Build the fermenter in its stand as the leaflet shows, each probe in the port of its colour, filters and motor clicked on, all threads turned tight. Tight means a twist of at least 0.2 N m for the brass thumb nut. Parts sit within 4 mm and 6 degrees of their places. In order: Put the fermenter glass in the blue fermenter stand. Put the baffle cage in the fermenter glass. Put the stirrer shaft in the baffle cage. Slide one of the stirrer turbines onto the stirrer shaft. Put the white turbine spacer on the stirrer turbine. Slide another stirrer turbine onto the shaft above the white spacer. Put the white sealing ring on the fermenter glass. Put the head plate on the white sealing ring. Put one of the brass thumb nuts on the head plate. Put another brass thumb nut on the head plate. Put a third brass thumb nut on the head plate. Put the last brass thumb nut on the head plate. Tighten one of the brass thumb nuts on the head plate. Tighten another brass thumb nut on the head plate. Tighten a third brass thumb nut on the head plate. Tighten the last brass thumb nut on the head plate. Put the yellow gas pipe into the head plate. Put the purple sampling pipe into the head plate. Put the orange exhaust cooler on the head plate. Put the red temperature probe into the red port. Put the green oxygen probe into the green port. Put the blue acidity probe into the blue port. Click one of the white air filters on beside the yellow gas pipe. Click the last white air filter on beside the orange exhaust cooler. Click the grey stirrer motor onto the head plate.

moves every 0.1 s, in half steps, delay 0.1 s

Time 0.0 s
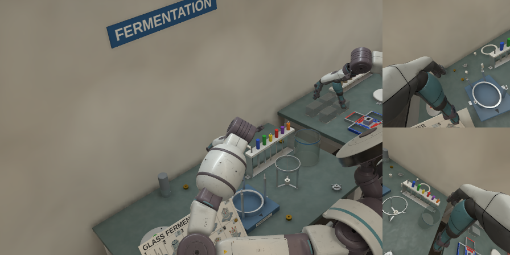C533 R634748646500600500436500577119t521486652i530630654m506630655e760715598 L509756561500600500564500423119t521514652i530370654m506370654e478745444

hold
R500498500 L500496500
R500490500e501490498 L500488500e498506509
R501478498e501478496 L501478498e497506516
R501468498e502464494 L501470498e497500516
R501462498e502454494 L501462498e499488514
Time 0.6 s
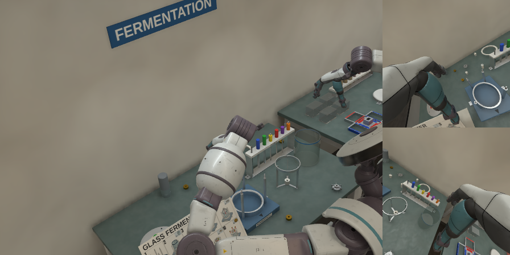C533 R634745646500600500436500577119t521486652i530630654m506630655e761711597 L509753561500600500564500423119t521514652i530370654m506370654e477746446

R500452500e501446493 L500452500e501478514
R500446500502500501500e500444490 L500446500e502476517
R500444500e500444490 L500446500e502474517
R500446500e499444492 L500448500502500501500e503470513
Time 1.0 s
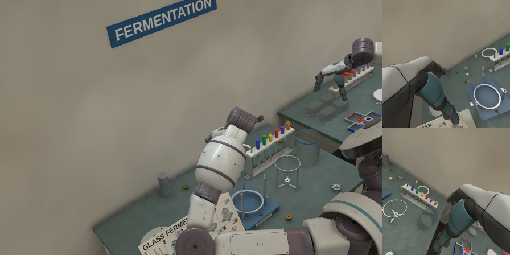C533 R634734646499600500436499577119t521486652i530630654m506630655e761700595 L510743561501600501564500423119t521514652i530370654m506370654e478741450

R500452500e499448494 L500454500e504468508
R500456500e499450494 L500454500e502466507
R500454500e501450493 L500454500e504466508
R500456500e501452493 L500456500e502466507
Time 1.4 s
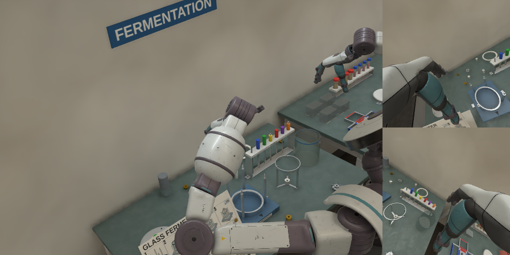C533 R634724646499600500436499577119t521486652i530630654m506630655e760689594 L510733561500600501564501423119t521514652i530370654m506370654e478734451

R501458498e499454494 L500458500e503468505
R501460498e501454496 L500460500e503468505
R500454500e501448493 L500454500e505464504
R500454500e501448493 L501454498e505462504
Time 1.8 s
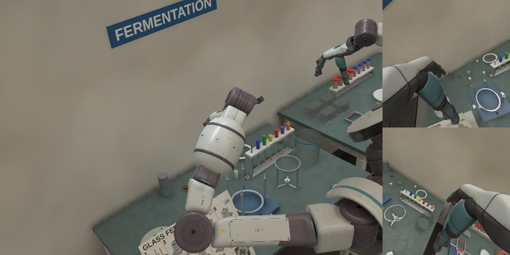C533 R634715645499600500436499577119t521486652i530630654m506630655e760679593 L510724561500600501564501423119t521514652i530370654m506370654e479727452

R501454498e501448493 L501454498e505462504
R501452498e501446493 L501454498e505462504
R500454500e502444491 L500452500e507460501
R500454500502500501500e502444491 L500454500e507460501
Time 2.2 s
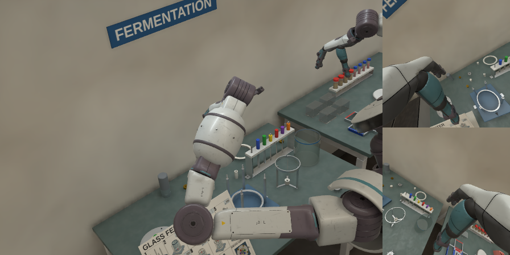C533 R634705645499600500436499577119t521486652i530630654m506630655e760668591 L510714560500600501564501423119t521514652i530370654m506370654e480719453

R500452500e502442491 L500452500e508458499
R501448498e502438488 L501450498502500501500e510456498
R501452498e502438488 L501452498e509456495
R501458498e500440490 L501456498e511458496
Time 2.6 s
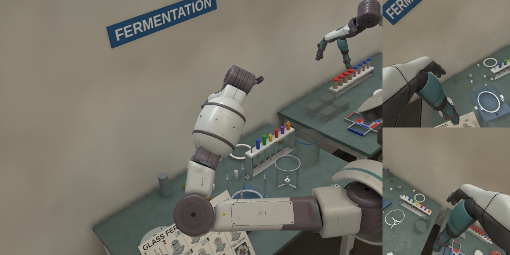C533 R634695645499600501436499577119t521486652i530630654m506630655e761655589 L510704560500600502564502423119t521514652i530370654m506370654e482710452

R500458500e499438489 L500456500e513458497
R500458500e499436489 L499460502e514462496
R499460502e497434487 L499462502e515462494
R499466502500500500500e496436489 L499468502500500500500e516466493
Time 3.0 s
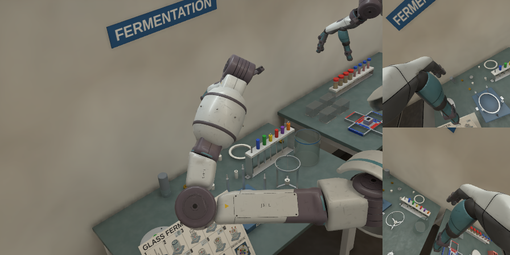C533 R634687645499600501436499577119t521486652i530630654m506630655e760642587 L510695560500600502564501423119t521514652i530370654m506370654e485702451

R499478502e495440491 L499478502498500499500e518472491
R497490503498500499500e494458495 L499492502e514490499
R496502505 L497502503498500499500e507506504
R496510505 L496512505e501514508
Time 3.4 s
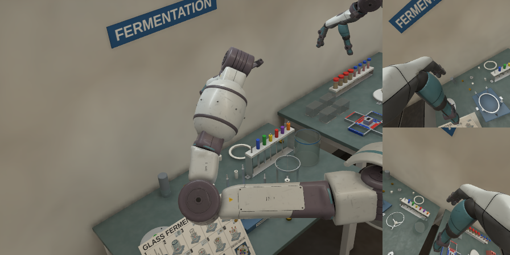C533 R634683645500600500436500577119t521486652i530630654m506630655e759633586 L510691560500600501564501423119t521514652i530370654m506370654e488700451

Le499504507
hold
hold
hold
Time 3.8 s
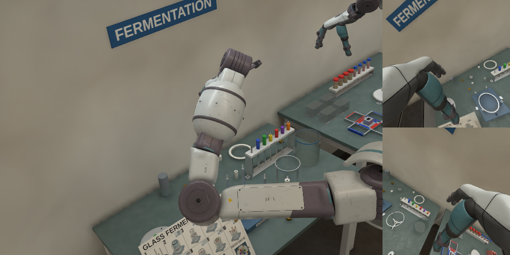C533 R633684646500600499436500577119t521486652i530630654m506630655e759633586 L509693561501600500564500423119t521514652i530370654m506370654e487701452

B500502500
B501508499
B502516497
B503523496
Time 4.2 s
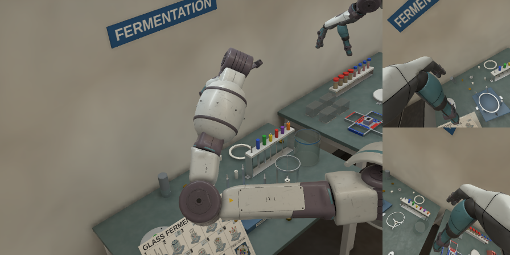C533 R633684645500600499436500577119t521486652i530630654m506630655e757633584 L509692561500600500564500423119t522514652i530370654m506370654e485701450

B503529495
B503533495
B503535494
B504535494
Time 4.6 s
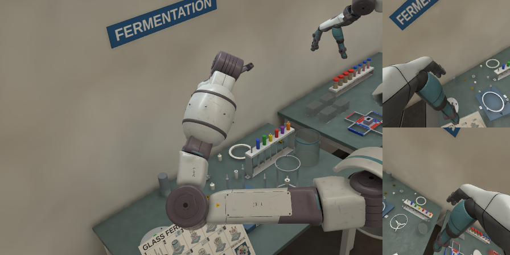C533 R624683638500600500437500578119t521486652i530630654m506630655e748633575 L499692555501600500562500422119t521514652i530370654m506370654e474700446

B504533494
B504530495
B503525496
B502519497
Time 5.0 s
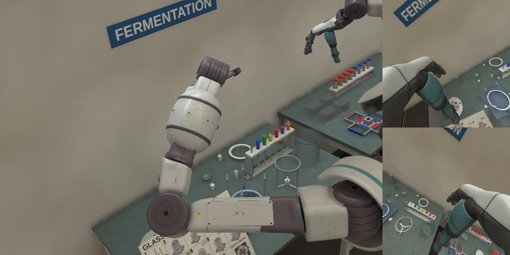C533 R616684631500600500439500579119t521486652i530630654m506630655e738633567 L489692551501600500561500421119t521514652i530370654m506370654e463701441

B501511498
hold
hold
hold
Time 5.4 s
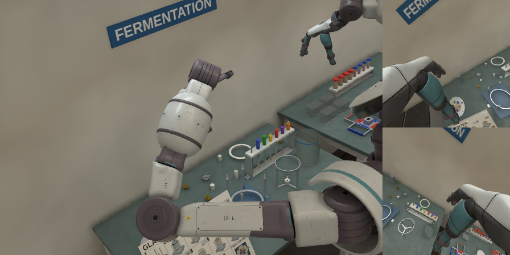C533 R613683629500600500439500579119t521486652i530630654m506630655e736633565 L486692549501600501561500421119t521514652i530370654m506370654e460700440

hold
hold
hold
hold
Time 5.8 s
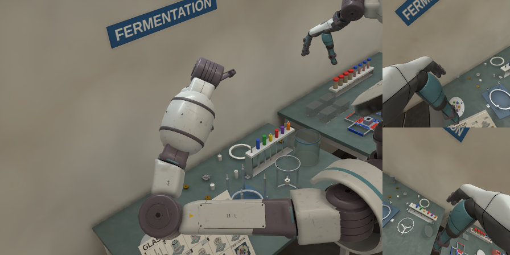C533 R614684630500600500439500579119t521486652i530630654m506630655e737633565 L487692549501600500561500421119t521514652i530370654m506370654e461700441

hold
hold
hold
hold
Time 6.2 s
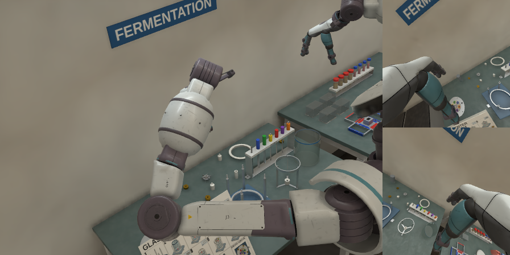C533 R614683630500600500439500579119t521486652i530630654m506630655e737633565 L486692549501600500561500421119t521514652i530370654m506370654e461700441

R500500500
R505498504 L498500499
R514498508
R525498517
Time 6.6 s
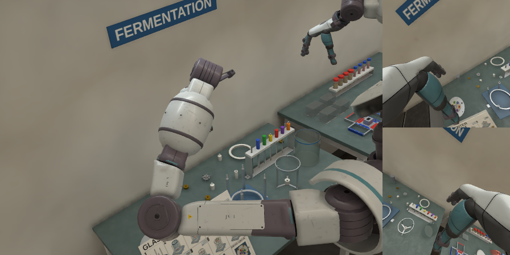C533 R614683630500600500439500579119t521486652i530630654m506630655e737634565 L486692549501600500561500421119t521514652i530370654m506370654e461700440

R536498522
R544500528501498498500
R551500532
R557502534501496498500e532542497
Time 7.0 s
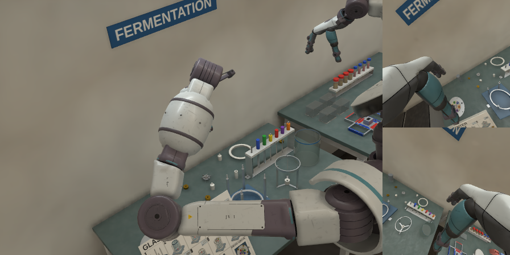C533 R622683635500600500438500579119t521486652i530630654m506630655e742641565 L486692549501600500561500421119t521514652i530370654m506370654e461701440

R565508537e534550498
R570512541498496499500e533554500
R573520543498494499500e532564504
R574526544500490497500e531570506
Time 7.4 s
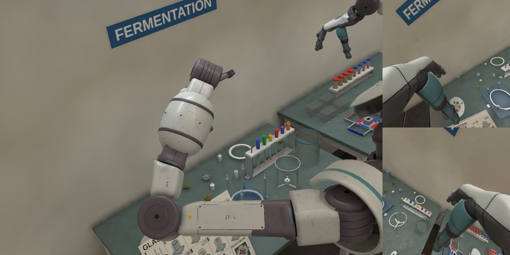C533 R635685642500600500436500577119t521486652i530630654m506630655e750653565 L486692549501600500561500421119t521514652i530370654m506370654e461700440

R574534542498488496500
R570542541497488498500
R564550539494486498500
R556558538494482498500
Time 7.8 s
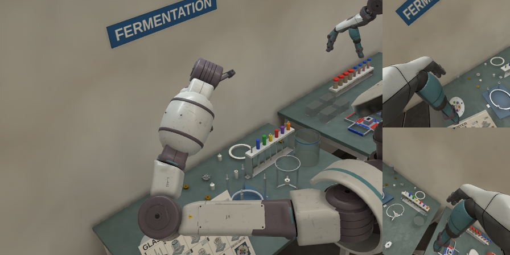C533 R650692651501600498430502571119t521486652i530630654m506630655e755671568 L486692549501600500561500421119t521514652i530370654m506370654e461700440

R549564535495478496500e503586520
R537570534497476498500e496590522
R525574529496474499500e487586527
R511576526496472499500e479588527
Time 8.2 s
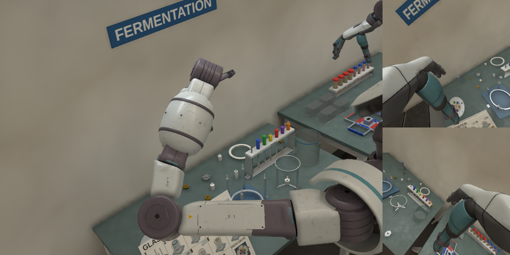C533 R658706658502600495419504559119t521486652i530630654m506630655e754690573 L486692549501600500561500421119t521514652i530370654m506370654e461700440

R499580522496470499500e468590536
R484578521497466500500e461588538
R473574519497464500500e450584542
R461574515497462500500e444578543
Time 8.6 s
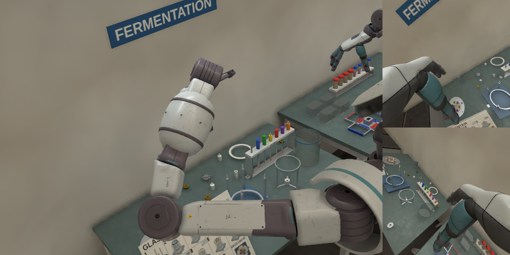C533 R658721663502600493408505539119t521486652i530630654m506630655e747708580 L486692549500600501561500421119t521514652i530370654m506370654e461701440

R449560514499462502500e440568542
R444558510502462501500e436560541
R437554507502462501500e434554540
R435542506503464502500e434544537
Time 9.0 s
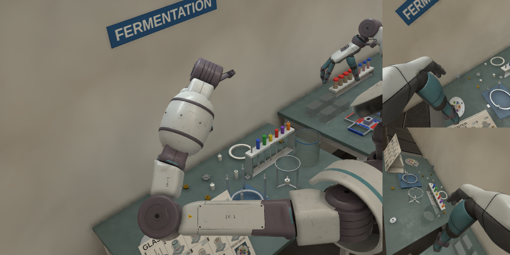C533 R647735665503600494401504512119t521486652i530630654m506630655e734721588 L486692549500600500561500421119t521514652i530370654m506370654e461700441

R432540503503464502500e432540536
R433530502503466502500e434530533
R434526500503468502500e437524530
R438522498503470502500e441520528
